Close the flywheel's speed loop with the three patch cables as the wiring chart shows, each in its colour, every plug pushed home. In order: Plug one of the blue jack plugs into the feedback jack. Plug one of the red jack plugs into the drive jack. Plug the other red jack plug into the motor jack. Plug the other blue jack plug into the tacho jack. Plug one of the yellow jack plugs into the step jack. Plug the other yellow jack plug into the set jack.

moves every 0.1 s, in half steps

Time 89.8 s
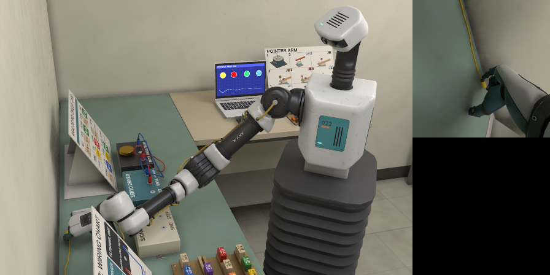C528 R412741537476579557408500461058t515497624i515596625m506544574r490540566l479539559e507698571

R531496521
R530496519
R527496516
R523496513
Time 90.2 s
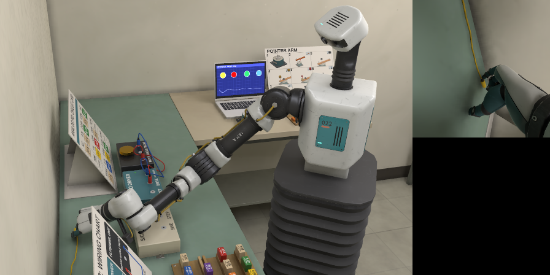C528 R417742541476579557408500461058t515497624i515596625m506544574r490540566l479539559e508700579

R514496508
hold
hold
hold
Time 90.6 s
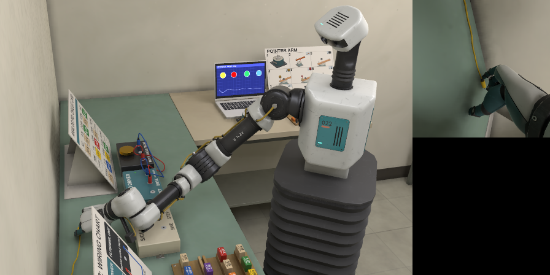C528 R419741542476579557408500461058t515497624i515596625m506544574r490540566l479539559e509700582

hold
R504496501
hold
hold
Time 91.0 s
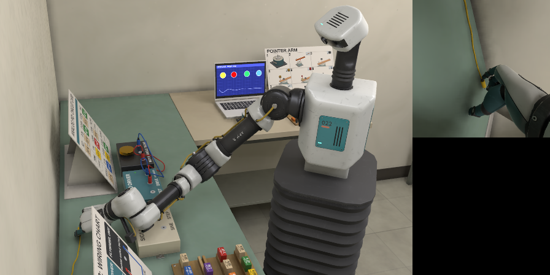C528 R419742542476579557408500461058t515497624i515596625m506544574r490540566l479539559e509700582

hold
hold
hold
R502490501t500506500i500492498
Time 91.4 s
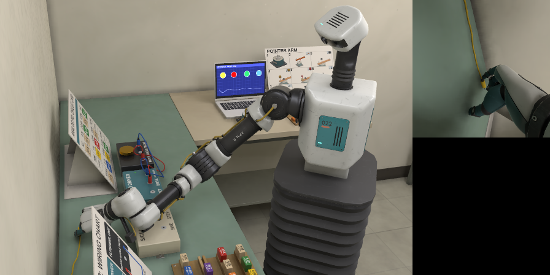C528 R419742542476579557408500461058t515497624i515596625m506544574r490540566l479539559e509700582

R502484501t500511495i500487490
R502478501t500512489i501486484
R502478501t500512484i501489486
R495478503502502501500t501510487i502490493
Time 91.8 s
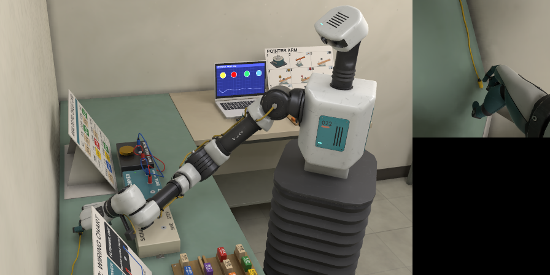C528 R419739542476579557408500461034t516512614i516578610m506544574r490540566l479539559e508699583

R488484505506506502500t501512493i501490498
R484490506508508502500t501509497i501494499
R482498503508508502500t500504499i500495500
R480500505509508505500
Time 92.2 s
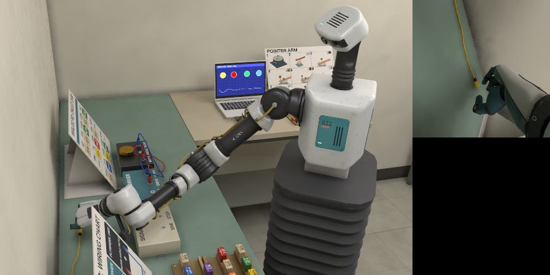C528 R415737543478576561406501465018t517524606i517569608m506544574r490540566l479539559e507698577

R480502505509508505500i500498500
R482500505509508505500t500502500
R482502505508508502500t501503500
R484500506508508502500t501500500i500498500
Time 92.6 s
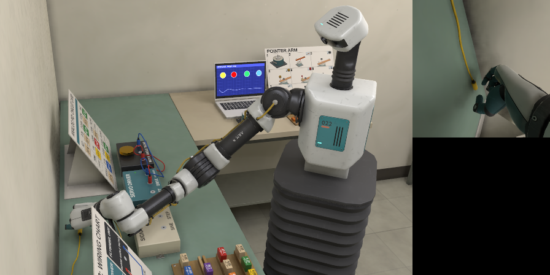C528 R411738544480572567404501471015t517525606i517567608m506544574r490540566l479539559e507697569

R486500504506506502500t501502499i501496498m500500498r500500499l500500499
R491498502505504504500t500501500i500499500m500499500r500501500l500499500
R495498503t500502500i500502500r500500501
R499496502501502502500m500500501r500500501l500500501
